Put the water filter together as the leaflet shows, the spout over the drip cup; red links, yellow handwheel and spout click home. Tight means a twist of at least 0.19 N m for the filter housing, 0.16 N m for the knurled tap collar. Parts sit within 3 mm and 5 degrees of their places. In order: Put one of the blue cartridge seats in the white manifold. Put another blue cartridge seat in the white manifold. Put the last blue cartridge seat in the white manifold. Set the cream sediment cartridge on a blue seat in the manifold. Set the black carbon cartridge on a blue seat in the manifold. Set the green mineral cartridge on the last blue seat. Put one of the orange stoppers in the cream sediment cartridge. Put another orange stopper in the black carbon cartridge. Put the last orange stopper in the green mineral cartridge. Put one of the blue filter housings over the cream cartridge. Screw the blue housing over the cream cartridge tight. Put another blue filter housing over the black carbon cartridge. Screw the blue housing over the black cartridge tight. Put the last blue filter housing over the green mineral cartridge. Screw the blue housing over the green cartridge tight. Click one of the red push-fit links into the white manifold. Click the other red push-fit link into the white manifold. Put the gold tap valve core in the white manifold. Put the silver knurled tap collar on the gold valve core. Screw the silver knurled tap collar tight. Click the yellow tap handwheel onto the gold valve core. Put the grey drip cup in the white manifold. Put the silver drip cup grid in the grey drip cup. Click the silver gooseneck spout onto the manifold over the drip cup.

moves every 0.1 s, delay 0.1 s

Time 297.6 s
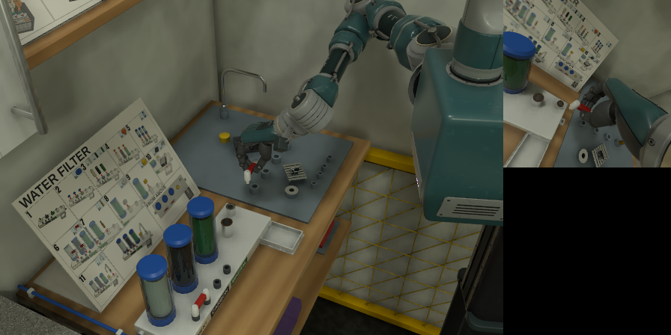C540 R495695488488599506411487544007t515537624i523559625m506559625r490542556l478542551e564627543

R479476452
R484476450499500499500e445504472
R489477448e446502467
R491479447500500499500e448503463
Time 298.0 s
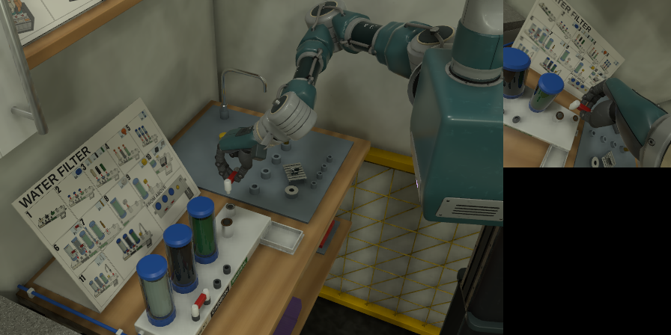C540 R486686469489599505411488545007t515537624i523559625m506559625r490542556l478542551e540631533

R492484446e451505458
R492498448500499499500e459510457
R493515452e469516459
R495534466499500499500e484522470
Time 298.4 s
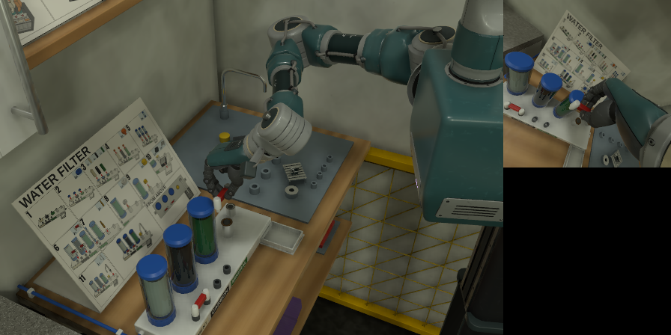C540 R482681444491599505411490544007t515537624i523559625m506559625r490542556l478542551e516635511

R498548481t501521491m500490495r500501500e497525483
R500555493e505526492
R501554498e508524495
R501546499e507520495
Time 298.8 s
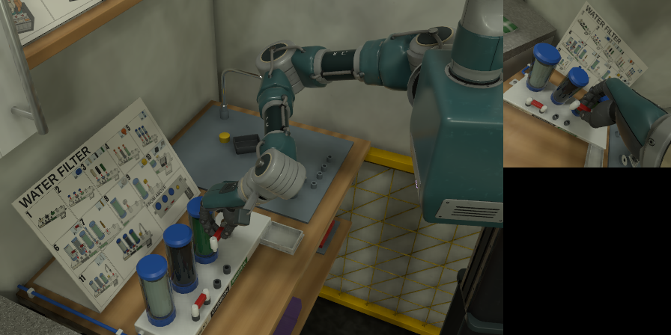C540 R480698437492600504411491545007t515537624i523559625m506559625r490543556l478542551e515643505

R501537499
R501526499
R501516499
R501507499
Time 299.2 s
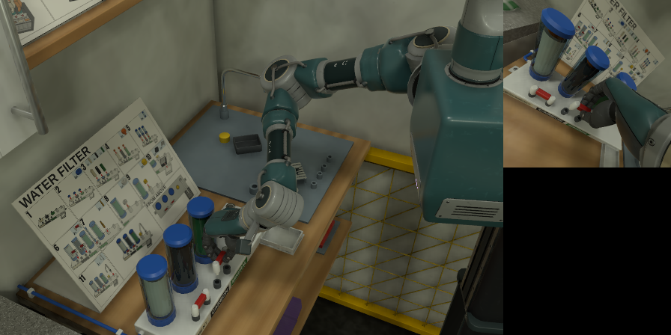C540 R480715437492600504411491544007t514537624i523559625m506559625r490543556l478542551e518651504

R501502499
hold
hold
hold
R501503499500501502500
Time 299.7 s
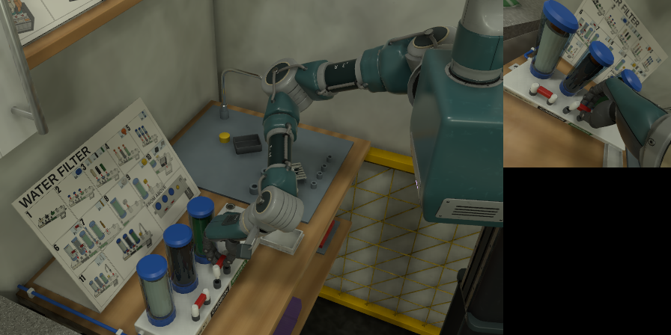C540 R480716437492600504411491544007t514537624i523559625m506559625r490543556l478542551e518652504

R502507499501501504500
R502508499501501504500
R501507498
R500506498
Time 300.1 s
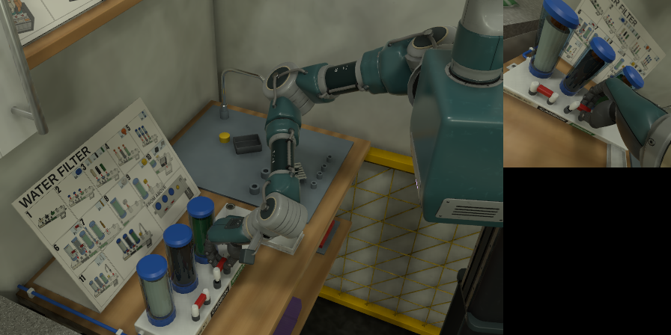C540 R480719437487599505412486546007t514537624i523559625m506559625r490543556l478542551e519654502

R501507499
R501507499
R501507499e499500499
hold
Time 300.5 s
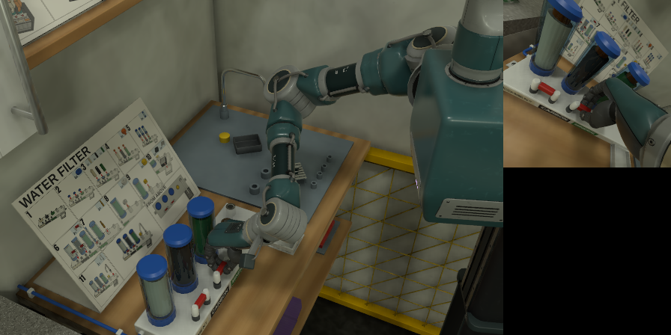C540 R480722437487599505412486546007t514537624i523559625m506559625r490543556l478542551e519655502

hold
Rt503521492
hold
R501500499t503526489i498487495m499488494
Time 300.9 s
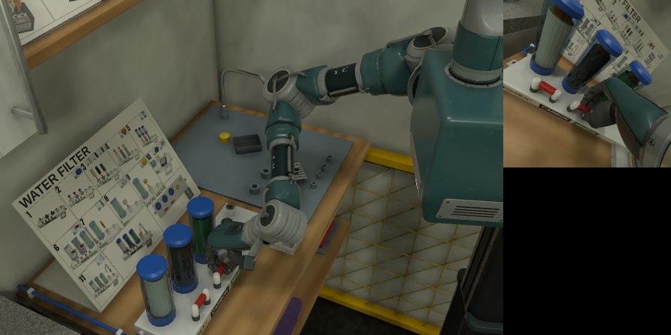C540 R480723437487599505412486545007t515537624i523559625m506559625r490543556l478542551e519655502

R501504499t505539479i497480491m499481490l501499501
R501508499t507544474i496477489m499479488
R501510499t507544473m500478488
R502512499500500500500m501478488
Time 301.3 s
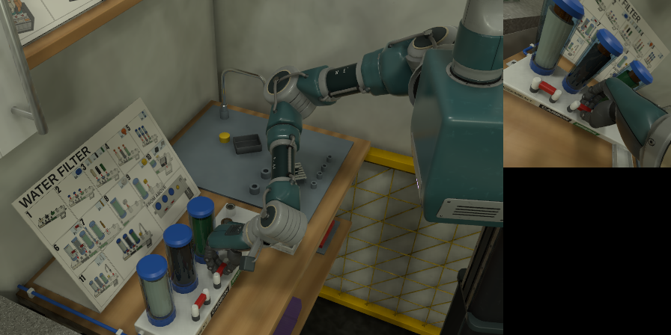C540 R480723437487599505412486546006t514538624i525558625m504559625r490543556l479541551e519655502

R501512500t508544473m500478488l500501500
hold
hold
R501506500
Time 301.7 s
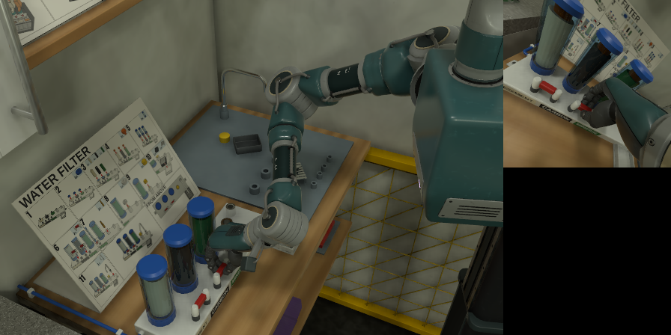C540 R480723437486599504412485546006t514538624i523559625m505559625r490543556l478542551e520656502

R501501500
R501499500
R501497499
hold
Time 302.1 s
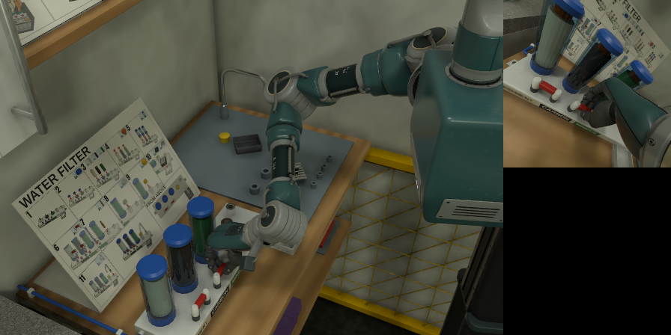C540 R480723437487599505412486546006t514538624i523559625m505559625r490543556l478542551e520656502

hold
R501497499500501500500t505535482i497483493m500483491
R501497499500502500500t501513496i499494498m500494498
Rt500499500i500501500m501500500
R501495499t501499500m501501500
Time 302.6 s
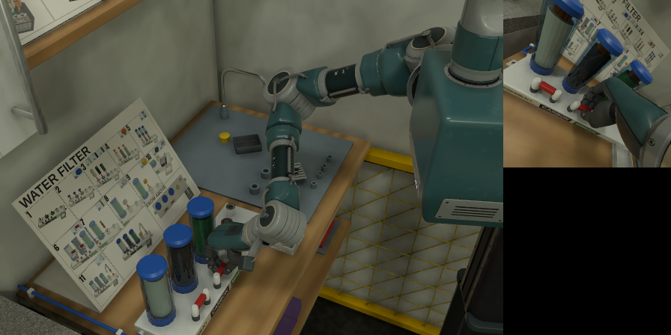C540 R480723437487599505413487547008t513537624i523559625m504559626r490543556l478542551e520656502

R501487499t500499499i500502499m500502499e496492502
R501476499t500499499i500502499e495488503
R501465499t500494500i500506500m500505500r500499501l500499501e494484505
R501457499t501488500i500511501m501511500r500498504l500500503e494482506
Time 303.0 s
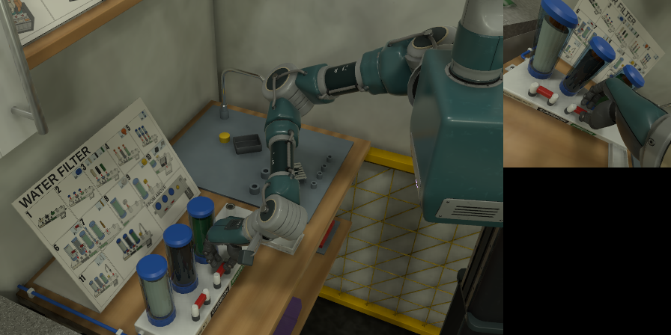C540 R480717437487599505413486547011t514535624i523561624m505561625r490543556l478542551e518653502

R501450499i500509501m501509501r500499503l500499504e493479507
R501446501501499500500t501493500i500504500m501504500r500499506l501498506e493476507
R502446506r500499505l501498503e496475512
R503449514500500500500r500499505l500500502e502475517
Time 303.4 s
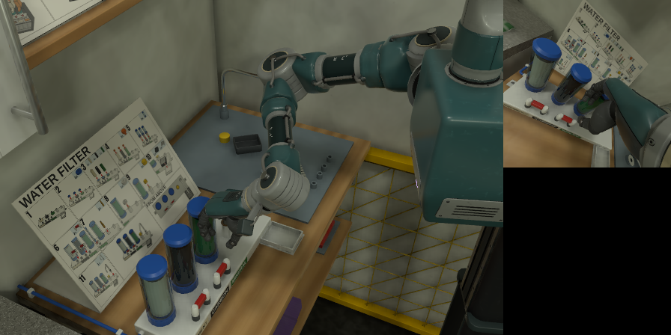C540 R480694437487599505413486546033t515523624i523571625m506571625r490541562l479540557e515642506

R505460528500502499500r500500502l500500502e512475529
R507473541500503498500r500500502e524478537
R508490549500503498500e536483544
R508502552499503499500l500499501
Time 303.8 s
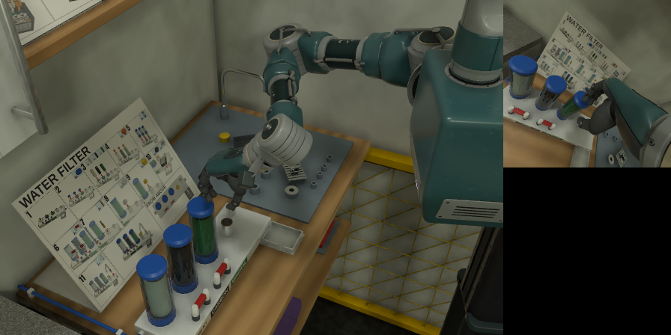C540 R482679451489599505414488549033t515523624i523571625m506571625r490540566l479540559e524633521

R509509552499504499500
R510511552500504499500
R511512551500504498500
R512512551499504498500e555486527
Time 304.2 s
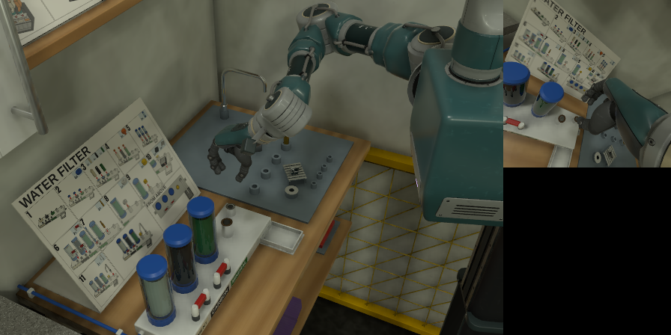C540 R485683471490599504416489553033t515523624i523571625m506571625r490540566l478539560e540631533

R512512551499504499500e555483523
R514512551499504499500
R516512551500504499500
R517512551500504499500
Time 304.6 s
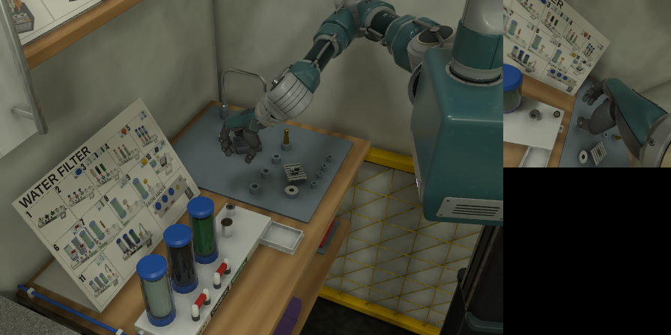C540 R491689496493600503419493558033t515523624i523571625m506571625r490540566l478539560e568623544

R518512550499504499500
R519512549499504499500
R521511548499504499500
R523511548499504499500
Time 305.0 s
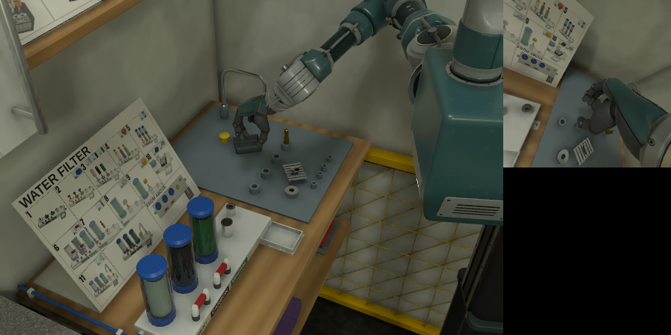C540 R499694518495600503422495563033t515523624i523571625m506571625r490540566l478539560e586617546

R525512547499504499500
R526512546500503499500
R527511546500503499500e528490494
R527511546499504499500
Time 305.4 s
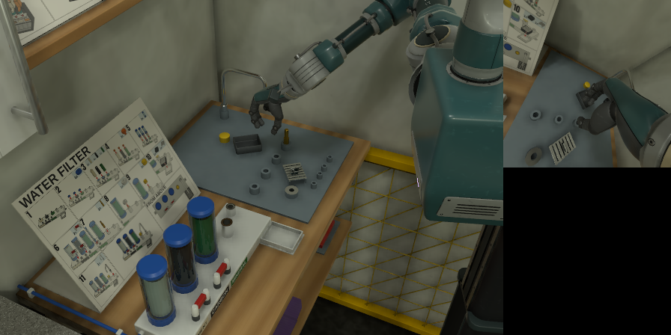C540 R509699538497600502425497566033t515523624i523571625m506571625r490540566l478539560e599611544

R527511545499504499500
R526512542500504498500
R519515532500503499500
R512518520
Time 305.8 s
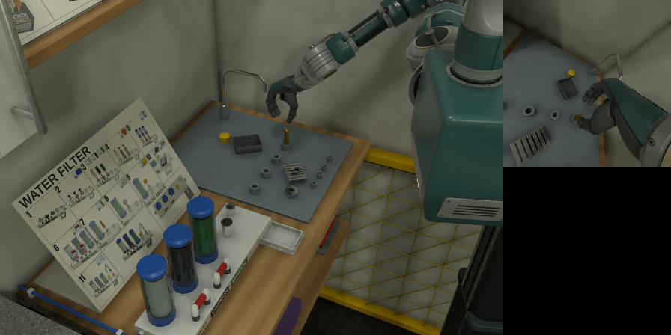C540 R520705557500600500429500571033t515523624i523571625m506571625r490540566l478539560e605608542

R505517509500501500500
R501513502
R500506498
hold
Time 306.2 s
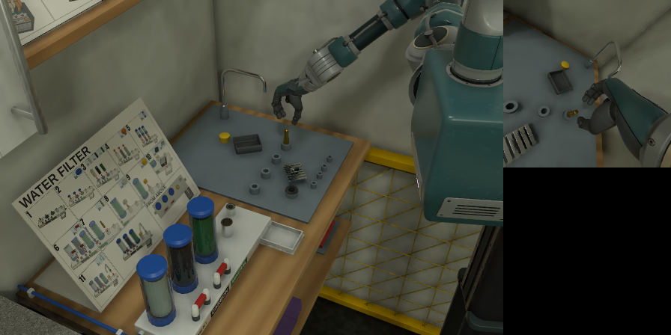C540 R521711561500600500430500571033t515523624i523571625m506571625r490540566l478539560e603609543

R501499499
hold
hold
hold
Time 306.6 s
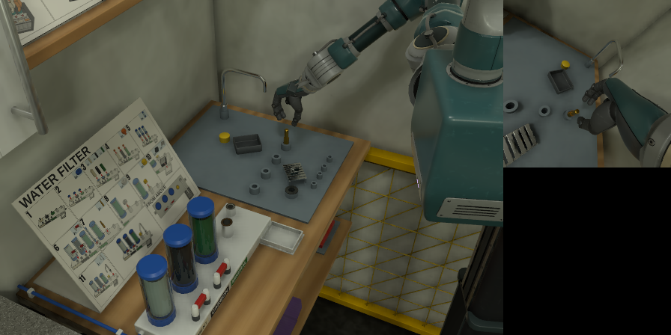C540 R522711561500600500430500571033t515523624i523571625m506571625r490540566l478539560e603609543

R500508499t500504500i500496500m500495500
R500517499
R500522499t500504500m500495500
R500520499t500503500i500496500m500495500
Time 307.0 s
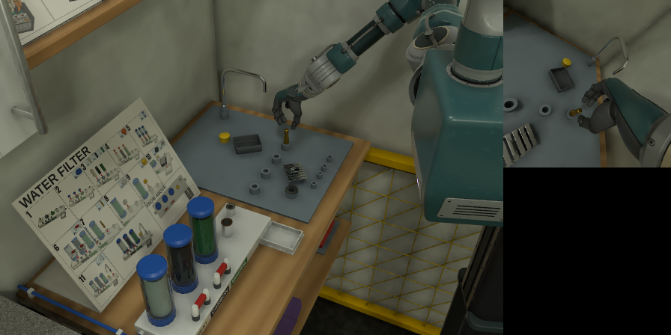C540 R521717561500600500430500571025t515526624i523567625m506566625r490540566l478539560e599611544

R501515499t500503500m500495500
R501510499t500503500i500496500m500495500
R501505499t500503500i500496500m500495500
Rt500503500i500496500m500495500
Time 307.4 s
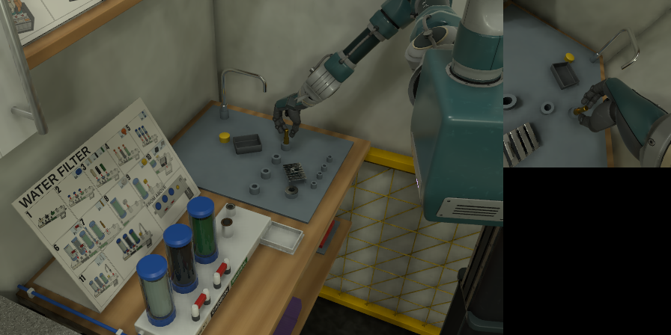C540 R521722561500600500430500571016t515530624i523562625m506559625r490540566l478539560e596613545

Rt500504500i500496500m500495500
Rt500504500i500496500m500495500
Rt500504500i500496500m500495500
Rt500504500i500496500m500496500
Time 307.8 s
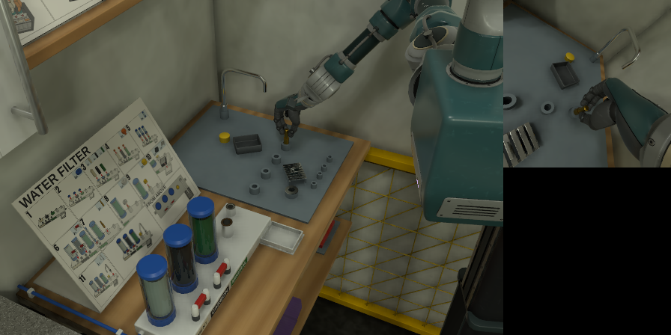C540 R521722561500600500430500571007t515534624i523558625m506553626r490540566l478539560e596613545

Rt499500500i500495500
Rt500504499i500499499m500498499l501500499
Rt501509497i499497498m500497497r500500497l501501498
Rt502514496i499496498m500495497l501500497
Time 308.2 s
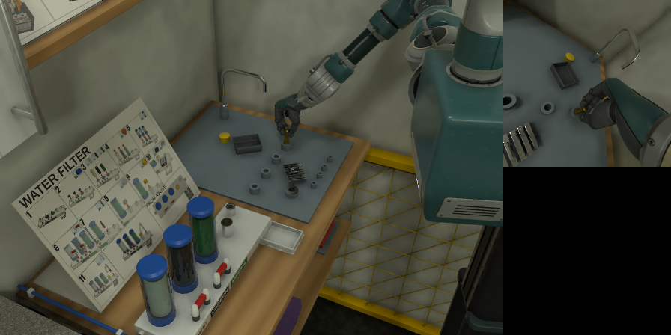C540 R521722561500600500430500571004t515535624i524557625m506551625r490540565l479539559e596613545

Rt501512496r500500497l501500497
Ri498492497r500500497
R500498499i498490497r500500497l500500498
R501489499m500499500r500500497l500500498
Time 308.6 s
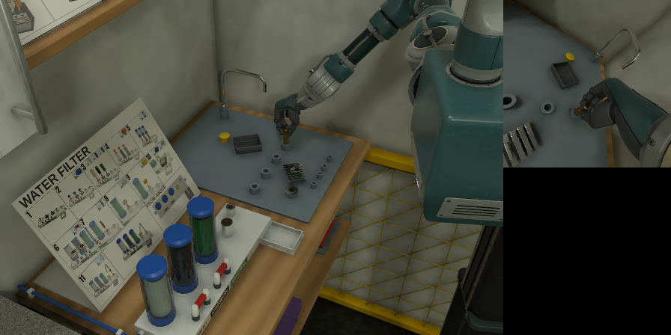C540 R521722561500600500430500571000t515538623i524558626m506548623r491540561l479539556e596613545

R500479497500499500500t501510497r500500497l500500498
R496475487500497500500
R490478475500494500500i498490496r499501497l500501498
R484484463500490500500
